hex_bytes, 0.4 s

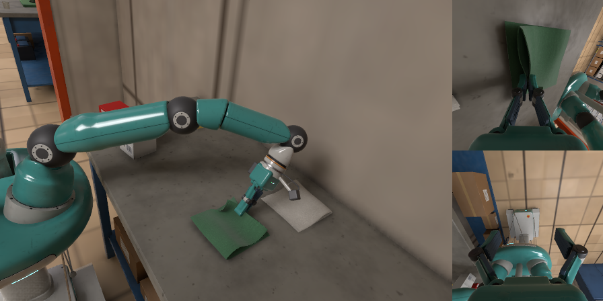R -333 339 42, 0 100 0, -82 0 -58, 96. L 106 543 560, -47 81 -34, -62 -58 -52, 3. Camera 1453, 6 54 84, 99 -11 0

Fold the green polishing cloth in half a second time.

8008008008008008000007FE7FE7F2800800800D03
